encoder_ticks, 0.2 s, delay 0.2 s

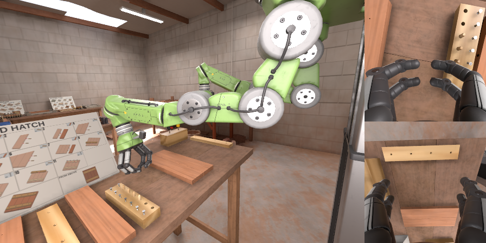R joints -10 -5 94 28 109 161 -61, 518 -120 182, 0 0 -100, -100 1 0, 126, tips 18 -74 147, 18 74 147, -18 74 147, -18 -74 147. L joints 20 16 61 19 105 160 8, 490 362 63, -35 -5 -94, -16 99 0, 18, tips 18 17 131, 18 -17 130, -18 -17 131, -18 17 131. Torso joints 696. Base. Camera -6 672 364, 65 -73 -21, -75 -65 -6
1936,1994,3113,2372,3285,3881,1352,126,18,-74,147,18,74,147,-18,74,147,-18,-74,147,2273,2234,2745,2267,3243,3870,2137,18,18,17,131,18,-17,130,-18,-17,131,-18,17,131,696,0,0,2048

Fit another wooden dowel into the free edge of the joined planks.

1936,1993,3115,2370,3284,3881,1353,126,18,-74,147,18,74,147,-18,74,147,-18,-75,147,2382,2307,2711,2175,3303,3935,2364,18,18,17,131,18,-17,130,-18,-16,131,-18,17,130,696,0,0,2048
